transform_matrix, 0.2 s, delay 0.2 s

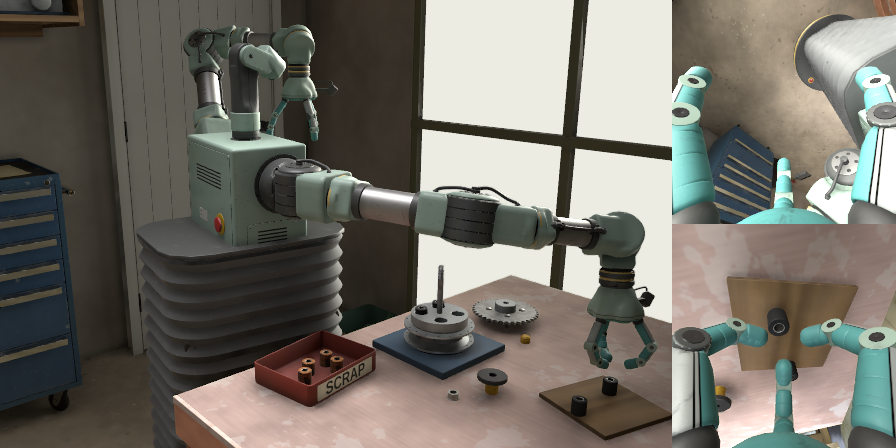R 436 -689 65, -9 -14 -99, -50 -85 17, 36, tips 0 -26 132, 22 13 132, -22 13 132. L 291 248 398, 0 0 -100, 0 -100 0, 142, tips 0 82 147, 71 -41 147, -71 -41 147. Base. Camera -576 -1396 636, 50 83 -26, 86 -51 0
right matrix: 0.863 -0.498 -0.086 0.436 -0.505 -0.851 -0.141 -0.689 -0.003 0.165 -0.986 0.065; gripper: 0.036; thumb: 0.000 -0.026 0.132; index: 0.022 0.013 0.132; middle: -0.022 0.013 0.132
left matrix: 1.000 0.001 -0.002 0.291 0.001 -1.000 0.000 0.248 -0.002 0.000 -1.000 0.398; gripper: 0.142; thumb: 0.000 0.082 0.147; index: 0.071 -0.041 0.147; middle: -0.071 -0.041 0.147
base: 0.000 0.000 0.000

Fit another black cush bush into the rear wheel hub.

right matrix: 0.863 -0.498 -0.086 0.435 -0.505 -0.851 -0.141 -0.688 -0.003 0.165 -0.986 0.031; gripper: 0.031; thumb: 0.000 -0.022 0.132; index: 0.019 0.011 0.132; middle: -0.019 0.011 0.132
left matrix: 1.000 0.001 -0.002 0.291 0.001 -1.000 -0.001 0.248 -0.002 0.001 -1.000 0.398
